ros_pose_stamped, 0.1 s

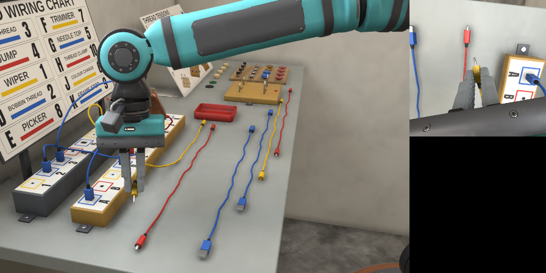R 663 294 85, -5 14 -99, 93 38 0, 11. Base. Camera 359 843 455, 28 -87 -41, -95 -31 0
pose: {position: {x: 0.6629, y: 0.2938, z: 0.0854}, orientation: {x: -0.557, y: -0.827, z: -0.043, w: 0.061}}
gripper: {position: 0.0108}
base: {forward: 0.0000, left: 0.0000, turn_left: 0.000}

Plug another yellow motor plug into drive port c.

pose: {position: {x: 0.6710, y: 0.2713, z: 0.1014}, orientation: {x: -0.449, y: -0.890, z: 0.030, w: -0.065}}
gripper: {position: 0.0000}
